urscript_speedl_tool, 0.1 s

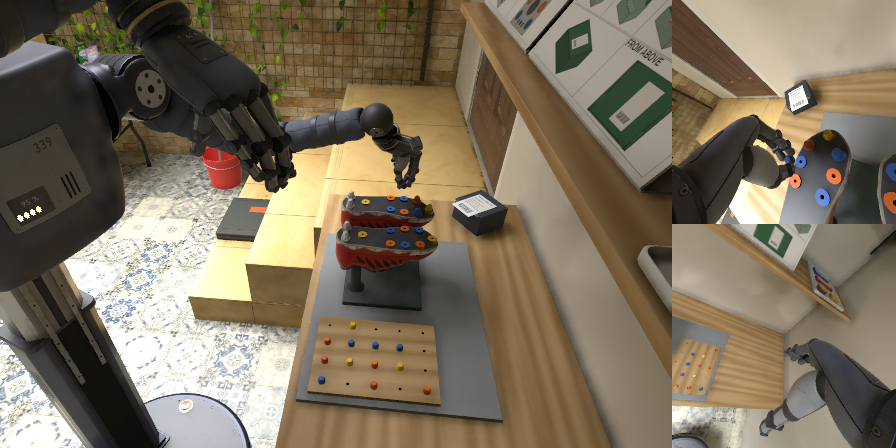R -105 231 415, 0 100 0, 89 0 -45, 96, tips 15 -12 123, 21 106 124, 4 106 125, -13 107 122, -28 104 102. L 177 591 939, 0 100 -1, -75 -1 -66, 7, tips 14 -33 125, 24 -54 126, 6 -55 125, -10 -42 58, -22 -41 52. Base. Camera 843, 0 61 79, 100 0 0

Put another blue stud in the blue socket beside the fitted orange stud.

speedl(in_tool([0.000, 0.000, 0.000, 0.00, 0.00, 0.00]), a=5) # right
rq_move(0) # right
set_thumb([0.000, 0.000, 0.000]) # right
set_index([0.000, 0.000, 0.000]) # right
set_middle([0.000, 0.000, 0.000]) # right
set_ring([0.000, 0.000, 0.000]) # right
set_little([0.000, 0.000, 0.000]) # right
speedl(in_tool([-0.001, -0.007, 0.006, -0.03, 0.00, -0.02]), a=5) # left
rq_move(255) # left
set_thumb([0.000, 0.000, 0.000]) # left
set_index([0.000, 0.000, 0.000]) # left
set_middle([0.000, 0.000, 0.000]) # left
set_ring([0.000, 0.000, 0.000]) # left
set_little([0.000, 0.000, 0.000]) # left
set_base([0.000, 0.000, 0.00])
